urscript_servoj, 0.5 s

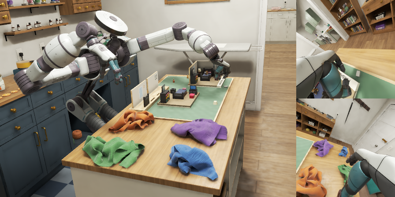R joints 132 99 -60 116 -97 93 -145, 523 -605 300, 1 0 -100, 93 -36 1, 119, tips 21 -14 152, 30 130 154, 6 130 155. L joints 144 32 -115 85 74 -96 106, 872 244 68, -14 8 -99, -52 -86 0, 14, tips 24 -33 133, 26 -82 135, 9 -54 93. Torso joints 276. Base. Camera 1311 -1731 670, -44 83 -34, 90 44 -7
servoj([2.3090, 1.7331, -1.0434, 2.0317, -1.6956, 1.6159, -2.5244]) # right
rq_move(0) # right
set_thumb([0.021, -0.014, 0.152]) # right
set_index([0.030, 0.130, 0.154]) # right
set_middle([0.006, 0.130, 0.155]) # right
servoj([2.5193, 0.5520, -2.0025, 1.4780, 1.2921, -1.6808, 1.8427]) # left
rq_move(224) # left
set_thumb([0.024, -0.033, 0.133]) # left
set_index([0.026, -0.082, 0.135]) # left
set_middle([0.009, -0.054, 0.093]) # left
set_torso([0.276])
set_base([0.000, 0.000, 0.0000])

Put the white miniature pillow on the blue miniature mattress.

servoj([2.3124, 1.7310, -1.0383, 2.0291, -1.6928, 1.6211, -2.5252]) # right
servoj([2.4247, 0.2909, -2.0599, 0.9407, 1.6523, -1.9855, 2.2226]) # left
set_torso([0.273])
set_base([0.000, 0.000, -0.0002])
